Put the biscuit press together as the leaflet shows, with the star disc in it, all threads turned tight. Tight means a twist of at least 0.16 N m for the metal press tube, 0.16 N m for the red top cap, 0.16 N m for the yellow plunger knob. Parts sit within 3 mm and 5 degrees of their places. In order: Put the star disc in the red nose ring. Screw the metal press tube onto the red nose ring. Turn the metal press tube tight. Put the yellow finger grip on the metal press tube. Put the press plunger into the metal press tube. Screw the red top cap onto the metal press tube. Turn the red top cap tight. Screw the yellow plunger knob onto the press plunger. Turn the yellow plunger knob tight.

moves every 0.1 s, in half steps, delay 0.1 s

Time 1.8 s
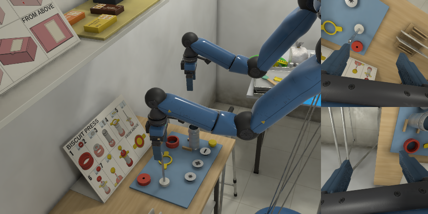C535 R524727620500600500480500402094e594693591 L486724501500600500480500402094e561686482

hold
B502501497
B506504490
B511507481
L496502500 B517510473
B522513466
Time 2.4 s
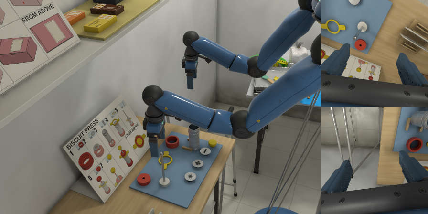C535 R525727625500600500475500403094e593693592 L481723508500600500475500403094e554686485

B526516459
B529517454
B530517452
B530517452
B528516454
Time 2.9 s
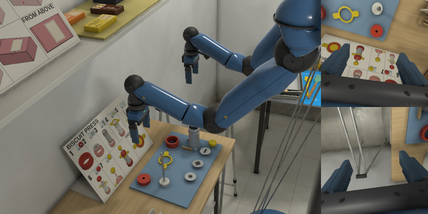C535 R527727637500600500460500408094e590693594 L465724529500600500460500408094e537686493

B526515458
B523514463
B519511469
B513508478
B507505488
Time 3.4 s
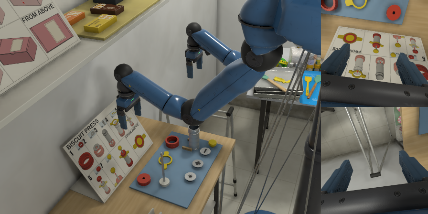C535 R531727650500600500447500415094e587693598 L454724551500600500447500415094e518686507

R506496498
hold
hold
hold
hold
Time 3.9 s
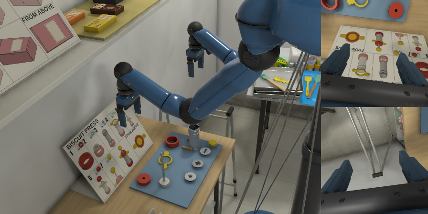C535 R533727650500600500446500416094e588693598 L454723552500600500446500416094e517686508

hold
hold
hold
hold
L518510495500506500500
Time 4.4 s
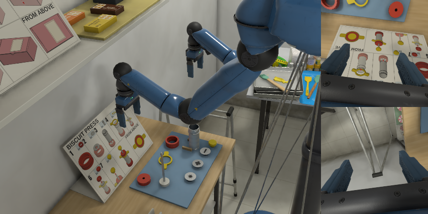C535 R532727650500600500446500416094e587693598 L454724552500600500446500416094e517686508

L536524491500514500500
L559538488500520500500
L575548483500526500472
L583556475500530500500
L587556471500530500500
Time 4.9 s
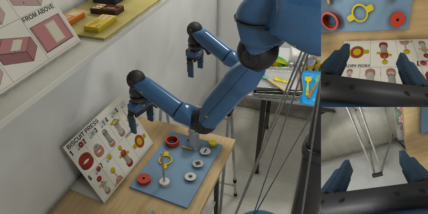C535 R532727650500600500446500416094e587693598 L468733549500600500432500427094e527693503

L589556466500528500500
L588556461500526500500
L584554457500524500500
L582552453500522498500
L582550449500520498500
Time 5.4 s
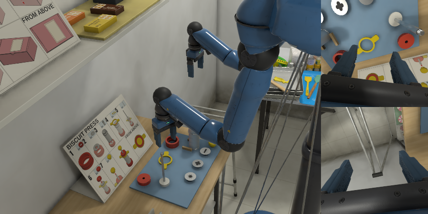C535 R532727650500600500446500416094e587693598 L495750537500600500414500448066e553704484

L580550447500518500500
L574550447500518500500
L568550451500516500500
L547544466500512500500
L527534481500508500500
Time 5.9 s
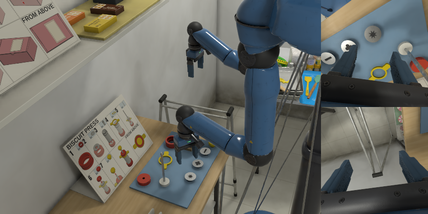C535 R532727650500600500446500416094e587693598 L513764524499600500407500462066e570704468

L510518492
hold
hold
hold
L500524500
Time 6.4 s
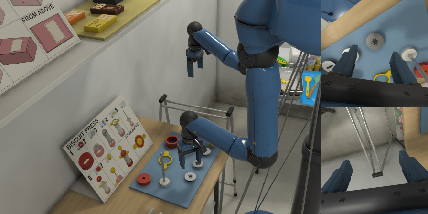C535 R532727650500600500446500416094e587693598 L515766523500600500407500464066e572704467

L498550502
L496558504
L496550504
L498530500
hold
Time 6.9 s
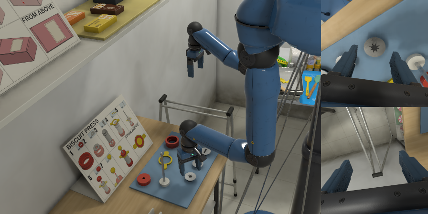C535 R532727650500600500446500416094e587693598 L514778524500600500407500464066e570705468

hold
L502498500
L502502500
L500512500
L500522500
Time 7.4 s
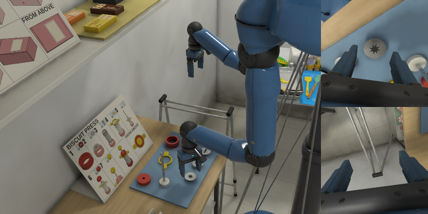C535 R532727650500600500446500416094e587693598 L514780524500600500407500464066e570705469

L500526500
L500526500
L500518500
L500510500500500500476
hold
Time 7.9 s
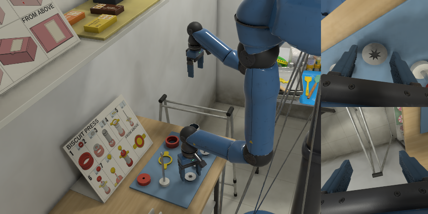C535 R532727650500600500446500416094e587693598 L514786524500600500407500464066e569705469

hold
hold
hold
hold
L500496500
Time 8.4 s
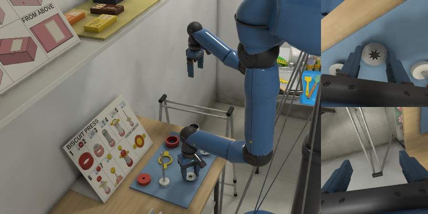C535 R532727650500600500446500416094e587693598 L514786524500600500407500464048e569705470

L500478500500500500492
L500458504
L493450524
L486456547
L477474577
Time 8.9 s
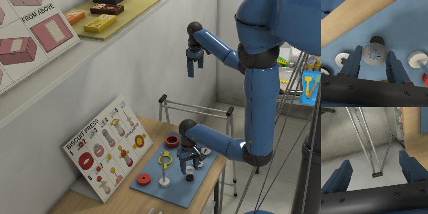C535 R532727650500600500446500416094e587693598 L512776529499600500407499464048e567705471

L468488601
L463494613500502498500
L465494615
L465494615
L467494613502502502500
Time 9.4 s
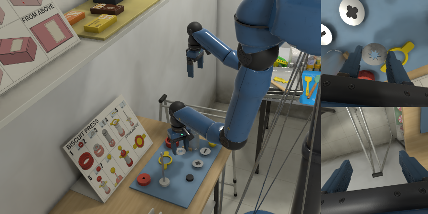C535 R532727650500600500446500416094e587693598 L503774559500600499407500464048e549702495

L468494609
L470498601
L477506577
L486514547500502500500
L493510520
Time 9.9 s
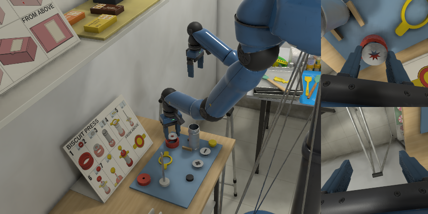C535 R532727650500600500446500416094e587693598 L496776583500600499406500466048e536689520

L498502504502500500500
hold
hold
hold
hold
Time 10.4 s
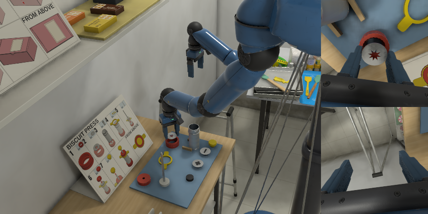C535 R532727650500600500446500416094e587693598 L496776583500600500406500466048e535688520

L502510500
L502518498
L502520498
L502518498
L502512498
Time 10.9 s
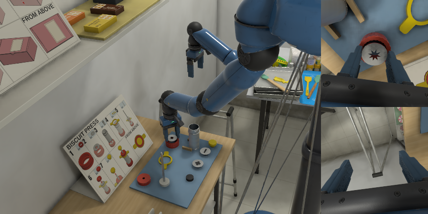C535 R532727650500600500446500416094e587693598 L496780583500600500406500466048e534687522

L500506500500500500510
hold
hold
L500500500
hold
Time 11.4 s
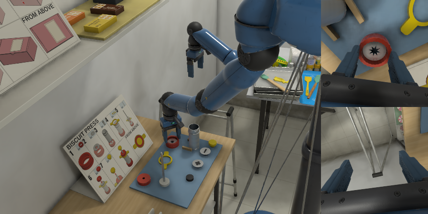C535 R532727650500600500446500416094e587693598 L496781583500600500406500466058e534686523

hold
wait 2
L502482498500490500500
L504462496500476500513
L514446491500452500500
L527436483500428500500
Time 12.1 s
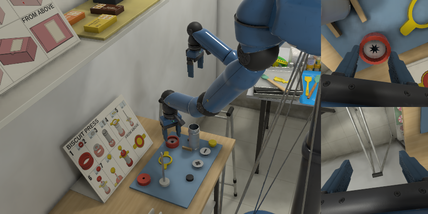C535 R532727650500600500446500416094e587693598 L496777583500600500409500458058e535689520

L539434480500414500500
L549438480500408500500
L559438480500406500500
L569440483500406498500
L573446487500410498500
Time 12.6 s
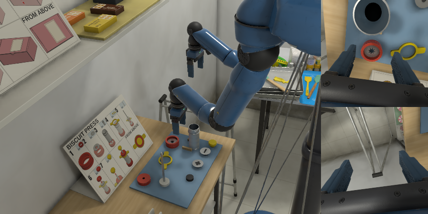C535 R532727650500600500446500416094e587693598 L508760578499600500467500406071e546698507

L569458489498418498500
L548482492498440498500
L526502497500462500500
L510508498500482500500
hold
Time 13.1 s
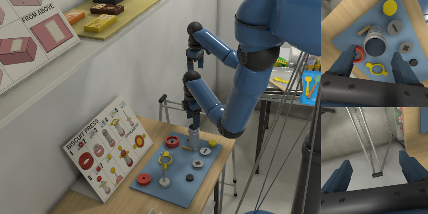C535 R532727650500600500446500416094e587693598 L522751576499600500531500405071e552701502

hold
hold
L502516500
L502534500
L500538500
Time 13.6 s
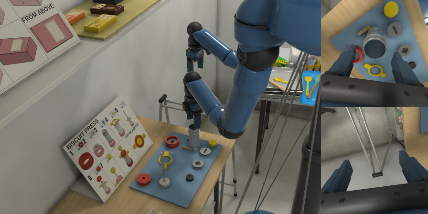C535 R532727650500600500446500416094e587693598 L522753576500600500533500406071e552701502

L500534500
L500526500
L500514498500498500471
L500504500
hold
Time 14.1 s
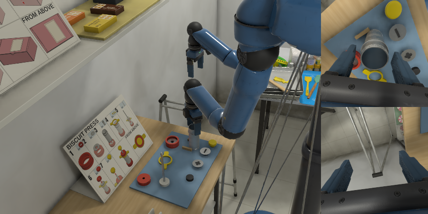C535 R532727650500600500446500416094e587693598 L522762576500600500534500406071e552701502

hold
hold
hold
hold
hold
L500496498500500500492
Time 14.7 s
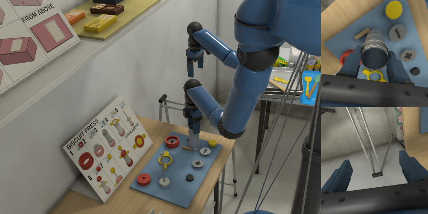C535 R532727650500600500446500416094e587693598 L523762576500600500534500406050e552701502

L500480498500494500500
L498460502500486500500
L488452504500468500500
L474452507500448500500
L455468512500426500500
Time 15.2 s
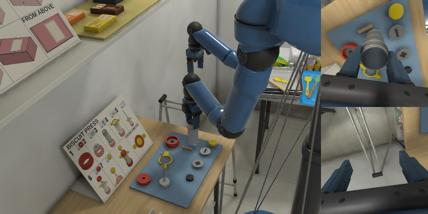C535 R532727650500600500446500416094e587693598 L521753576500600500551500414050e552700502

L441486516500410500500
L435494517500402500500
L433492519500400500500
L437492519500402502500
L445494518500408502500
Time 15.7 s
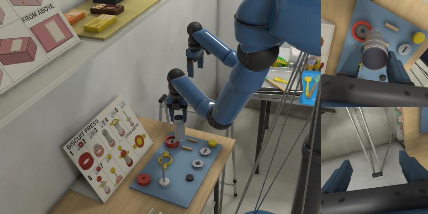C535 R532727650500600500446500416094e587693598 L502750581500600499600500495050e542695512

L461502512502430502500
L478510507502456502500
L490508504500478500500
hold
hold
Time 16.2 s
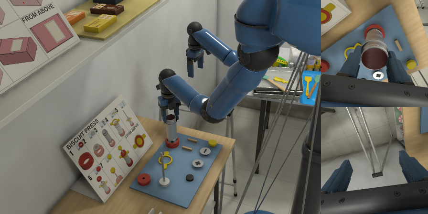C535 R532727650500600500446500416094e587693598 L496751583500600500595500532050e538692515

L502500498500500500500
L502502498
L500512498
L500520500
L500518500
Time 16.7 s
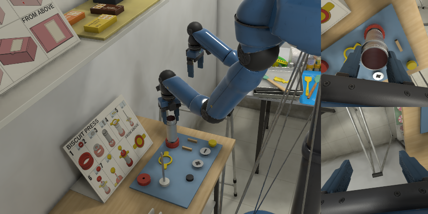C535 R532727650500600500446500416094e587693598 L496754583500600500595500533050e538692515

L500512500
hold
L502506498
hold
hold
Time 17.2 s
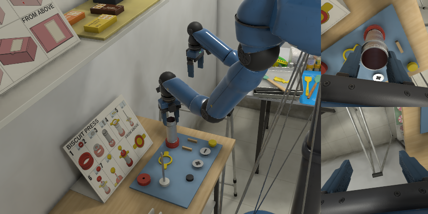C535 R532727650500600500446500416094e587693598 L496755583500600500595500533050e538692516

L500494498
L500484498
L500484500
hold
hold
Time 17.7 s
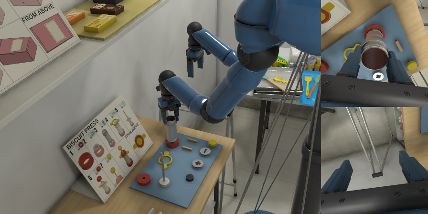C535 R532727650500600500446500416094e587693598 L496753583500600500595500533050e538692515

hold
L500502500
L498506502
L498506502
L500504500
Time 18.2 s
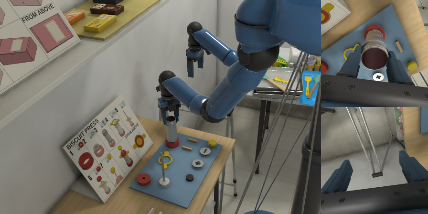C535 R532727650500600500446500416094e587693598 L496754584500600500595500532050e538692516

L502506500
L502510500
hold
hold
hold
